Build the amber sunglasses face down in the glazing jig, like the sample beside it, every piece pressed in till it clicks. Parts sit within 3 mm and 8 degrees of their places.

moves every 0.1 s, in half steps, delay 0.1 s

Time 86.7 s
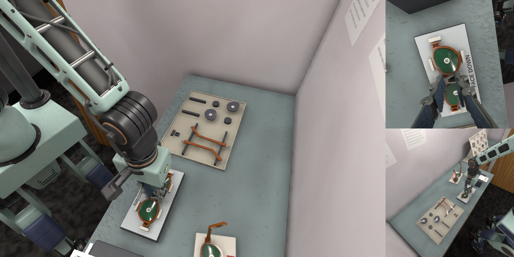C550 R475632305500600501405499531021e418503334

R500502500
R500500500
R500500500500500500511
hold
hold
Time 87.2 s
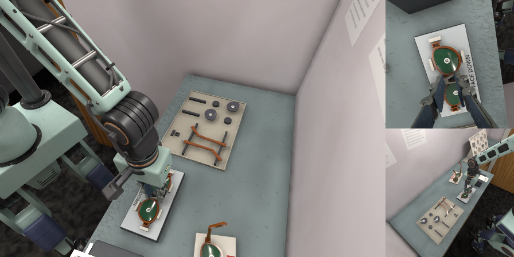C550 R475632305499600501405499531024e417503334

hold
hold
hold
R500488500
R502474502500502500500
R511462513500510496500
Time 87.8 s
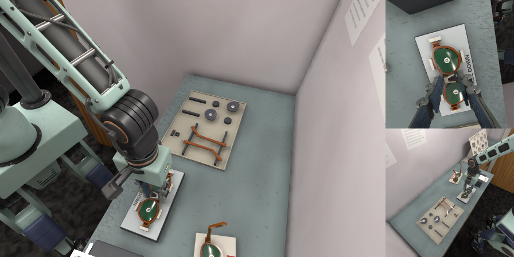C550 R475630305499600501405499531032e417502334

R522458524497520494500
R527468530497528492500
R529484531497532490490
R529494531497534490500
R527498534497534490500
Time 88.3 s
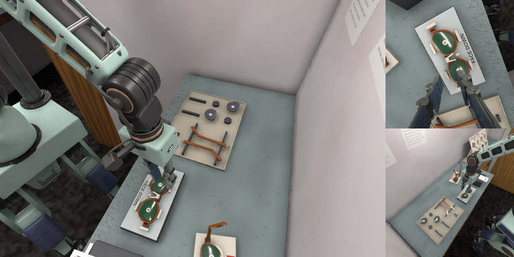C550 R482622313507600497416507555023e411500339

R529500533499534488500
R529500531499536488500
R529500531501536488500
R529500533501534486500
R527500532501534486500
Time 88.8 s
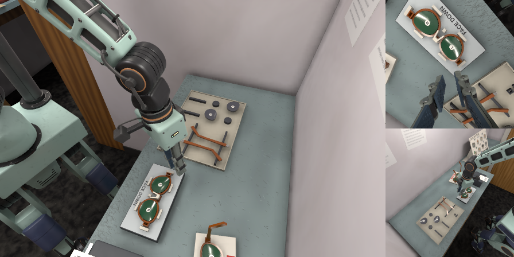C550 R489622321515599493438515577022e411500343

R527500532503534488500
R529500531503532488500
R529500531503532486500
R529500531503534486500
R529500533505534486500
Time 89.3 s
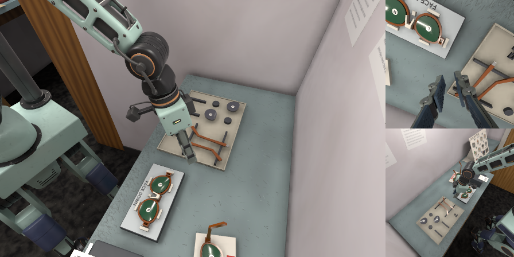C550 R497622330525596489467519592022e411501350

R529500533505532486500e502512546
R527500532505532486500e501514556
R529500533506532483500e501518558
R529500531507532485500e501520556
R529502529507532485500e500528568
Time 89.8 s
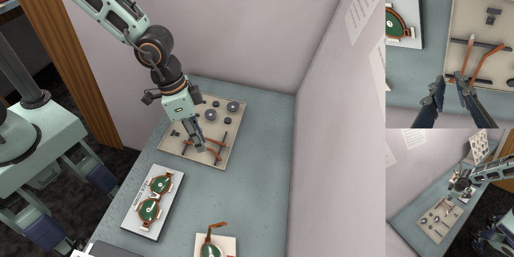C550 R504622339534593485500516599022e411504363

R529504531508532483500e500538584
R527504532508530483500e496548591
R527508532508530483500e496558593
R529518531508530483500e500568588
R527526530509526485500e504574582
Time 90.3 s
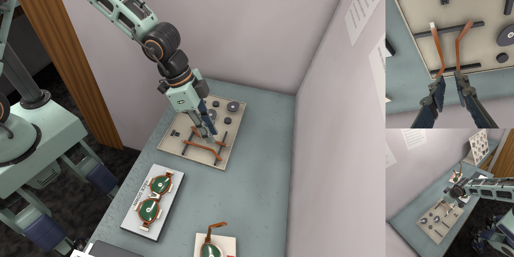C550 R512623348542589481531506595022e411516385

R518532520505516491500e506564562
R509530509502506496500e507544535
R502518500502502498500e505520514
R500506500
hold
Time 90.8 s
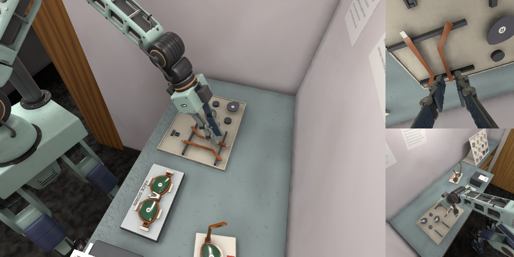C550 R515630351545587479541500591022e412530399

hold
R498510498
R498520498498498498500e505512510
R500524498e505520514
R500522500e507520511
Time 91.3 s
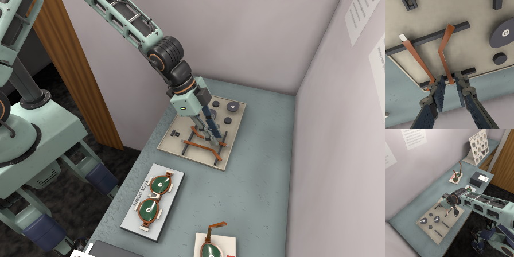C550 R515633351546586479540500592022e413532400

R500516498
R500510500
hold
hold
R500500500500500500478
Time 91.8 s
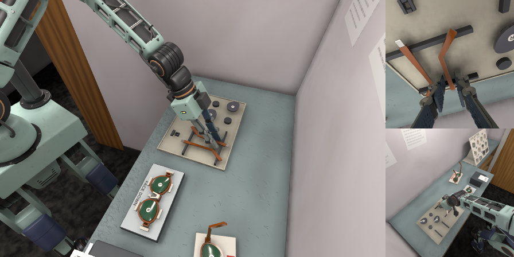C550 R515636351547586479540500592022e414534401

hold
hold
hold
hold
hold
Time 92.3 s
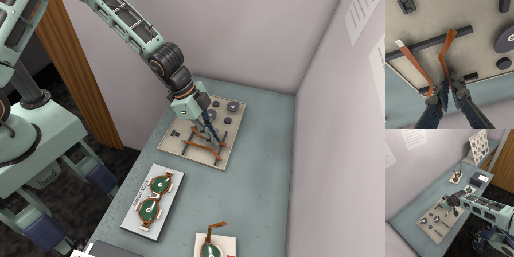C550 R515636351547586479540500592007e414534401

hold
hold
R500490500
R500474500500500502500
R498452498495496507500
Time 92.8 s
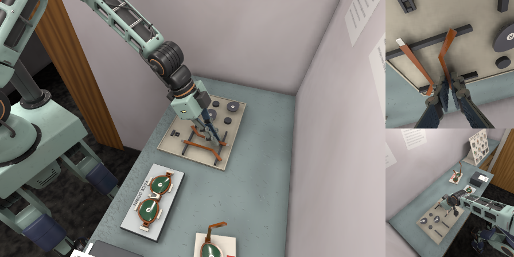C550 R515634351546586479540501592007e414534401

R495436494487490511500
R491440489481484516500e485510515
R488454481478482520500e494528523
R484468475476480520500e500526518
R479476472478480522500e501512508
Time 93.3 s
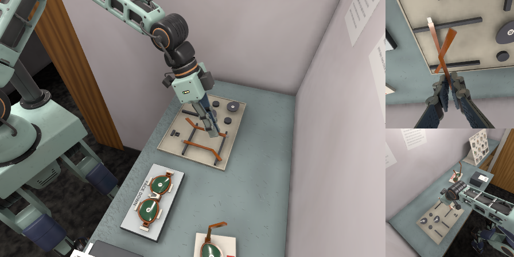C550 R513620348538588471527519594007e410535404

R477482468478480522500
R477488466478480524500
R475494466480480524500
R475498464480480524500
R472500462480480526500
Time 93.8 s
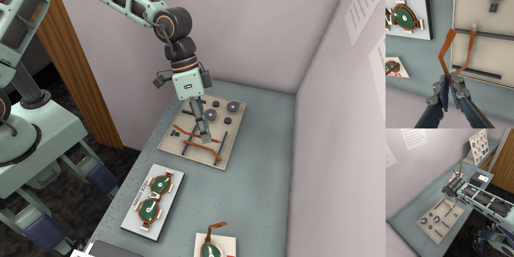C550 R506616339525588460502541591007e411537405

R473500464482480526500
R473500464482480528500
R473500464482480528500
R475500464482480528500
R475500464484482528500
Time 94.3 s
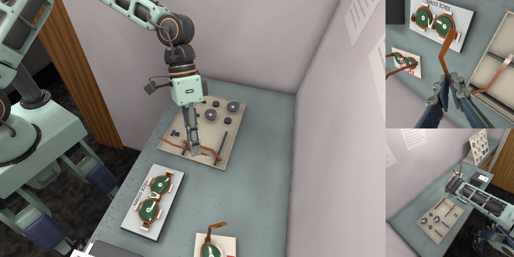C550 R498616328512584447470554579007e414538404

R474500462485482530500
R474500462487482529500e513498491
R473500464487482529500e511494489
R473500464487482529500e511500493
R473500464487484531500e514508497
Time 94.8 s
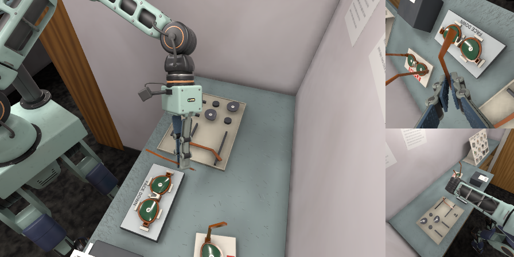C550 R491616318499578437443551564007e417538402

R473500464489484531500e514510497
R475500464489484531500
R473498464489484533500
R473500464491484533500
R472500462491486533500
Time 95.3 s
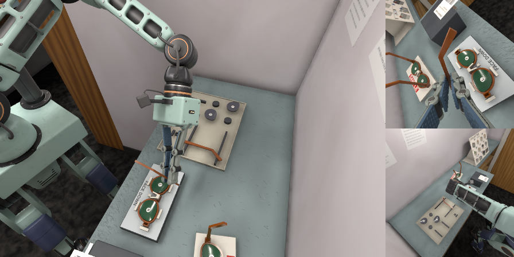C550 R484616308487569428420536549007e421541401

R473500464491486533500
R475500466491486533500
R475500464493488533500
R472502462493488535500
R470510461493488533500
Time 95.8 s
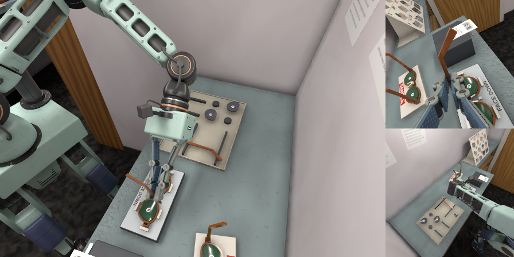C550 R478616299477558422408514537007e425543400

R470516461495490529500
R477524470498496518500
R488528483499498506500
R495522494
hold
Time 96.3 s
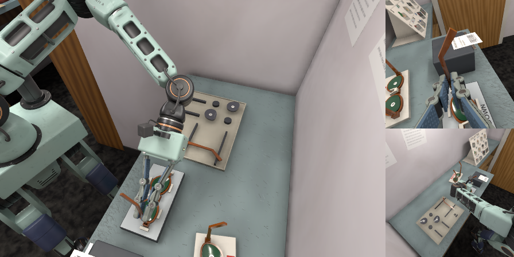C550 R472621291472550418405499531007e430548399

R500504500502500500500
hold
hold
hold
R500500500498502500500
R500502498498504498500
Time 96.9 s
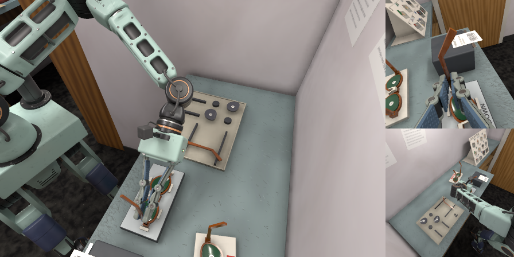C550 R472622291472551418405499531007e430549399

R500506498
R500506500
R500506500
R500508500
R500508500
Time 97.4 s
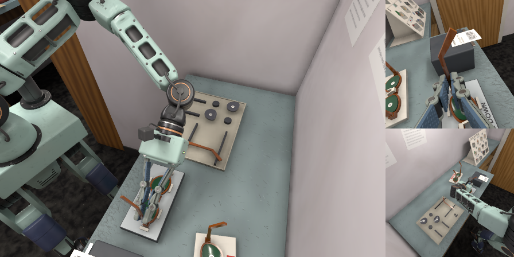C550 R472624291471550419406500533007e431550399

R500508500
hold
hold
hold
hold
R500508500
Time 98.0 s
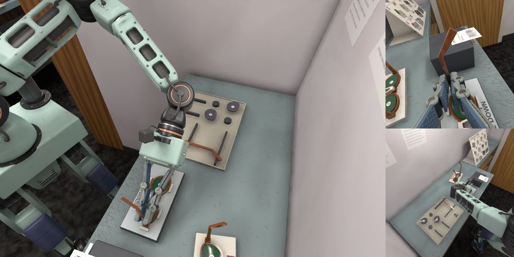C550 R472625291472551419406500533007e432551399

R500516500
R500518500
R500522500
hold
hold
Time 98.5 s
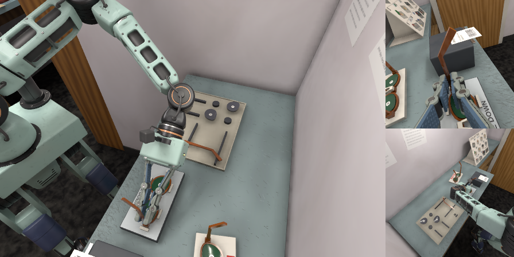C550 R472626291471549418405500533007e432553400

R500512500
R500504500
R500500500
R500500500502500500515
hold
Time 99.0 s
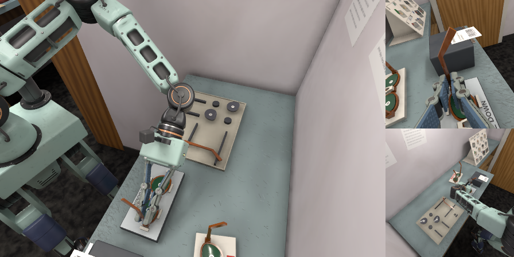C550 R472626291471550418406500533007e432552399

hold
hold
hold
hold
hold
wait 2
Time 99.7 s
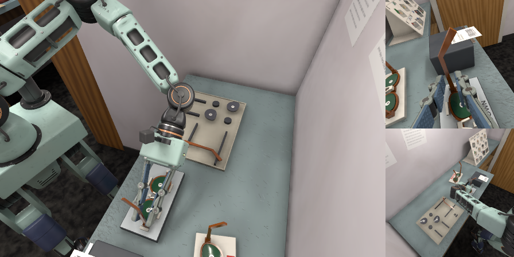C550 R472626291471550418406499533022e432552399

hold
R503494510
R508486523
R513478535
R516476543502500502500
R520486546509496507500
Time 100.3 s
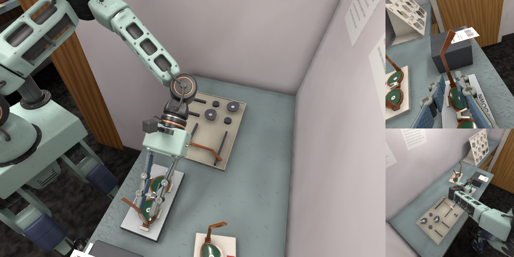C550 R474621298471551419405499533022e429550401

R526496548517494514500
R524500540524492520500
R519502530528490522500
R515502527528488520500
R515502527530488519500
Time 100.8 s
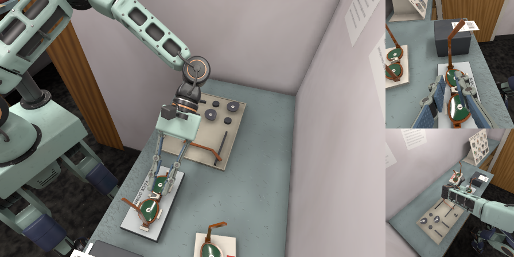C550 R480621308468562428405477522022e431540393

R517500527530486519500
R517500527530486519500
R515502527530486517500
R515502527530486517500
R515500527530486517500
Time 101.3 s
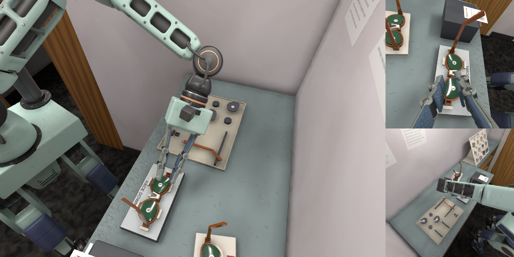C550 R484621315465573441409458502022e433533385

R517502529532484515500
R517502527531484513500
R515500527531484513500
R515502527529484513500
R515502527529482511500
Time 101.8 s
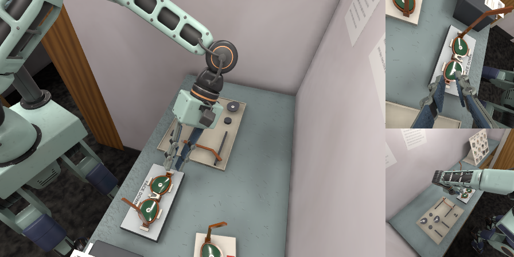C550 R488622323461583459419448473022e438528372

R515500529531482511500
R515500529531482511500
R517502527531482509500
R517502527533482507500
R515500527533482507500
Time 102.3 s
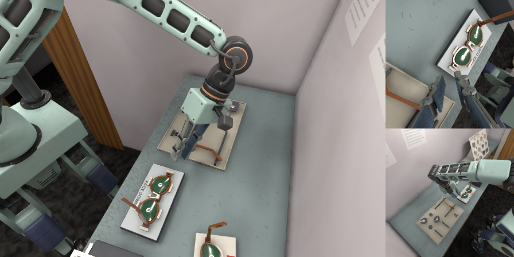C550 R492622330458587475430452447022e441528365

R515500527531480507500
R515502527531480505500
R517502527533482505500
R515502527532482503500
R515504527532482503500
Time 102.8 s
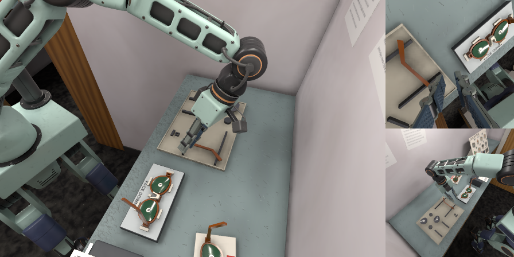C550 R496622338455589496446470421022e446529355

R515504529532482501500
R517508527532482501500
R515516527532480499500
R515522527530482499500
R510528519520488500500e517524490
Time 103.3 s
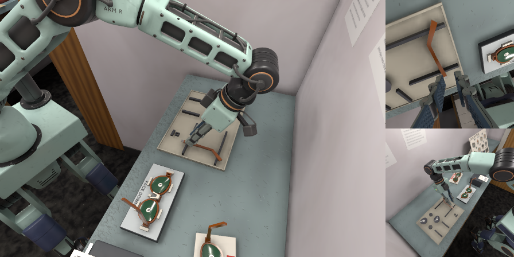C550 R500625346453587514462495407022e451534348

R505530510512494499500e514518499
R503520506
hold
hold
hold
R500510498
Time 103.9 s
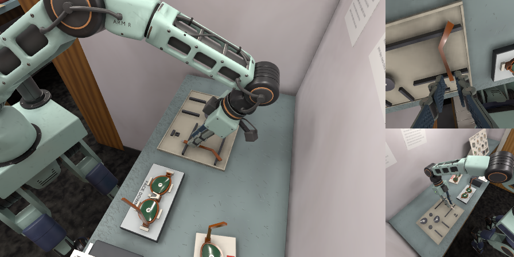C550 R501630348453587518465500406022e453537348

R500520498
R500524500
R500522500
R498516500
R500510500
